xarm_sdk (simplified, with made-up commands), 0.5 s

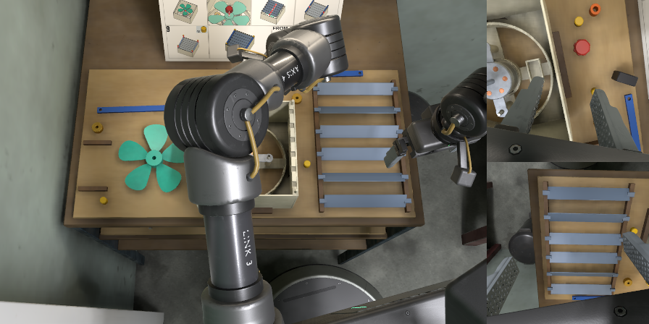R 356 -127 256, 0 0 -100, 0 100 0, 110. L 590 110 157, 16 23 -96, 79 -62 -1, 50. Base. Camera 168 260 1045, 30 -9 -95, -25 -97 1
right.set_servo_cartesian([355.8, -126.8, 256.0, -180.0, 0.0, -180.0])
right.set_gripper_position(850)
left.set_servo_cartesian([590.1, 110.5, 157.4, -179.2, -16.3, 51.7])
left.set_gripper_position(390)
base.move(0.0, 0.0, 0.0)

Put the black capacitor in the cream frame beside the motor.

right.set_servo_cartesian([355.1, -126.4, 256.3, -180.0, 0.0, -180.0])
left.set_servo_cartesian([682.9, 66.9, 120.4, -179.7, -12.8, 49.1])
